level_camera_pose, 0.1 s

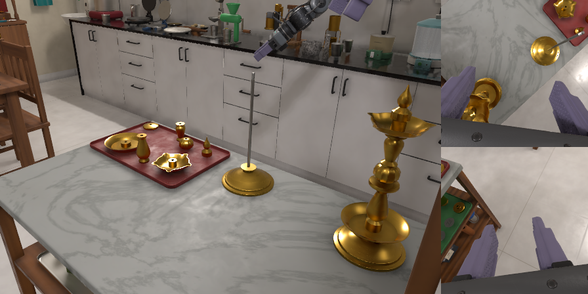R 153 305 1439, -73 68 8, 11 0 99, 45. L 221 58 673, -42 91 1, 3 0 100, 94. Base. Camera 524, 0 44 90, 100 -1 0
R538576610427568508511500599045 L555515418458591501503500600094 B500500500

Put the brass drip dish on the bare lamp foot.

L555515418459591501503501600094 B529456573
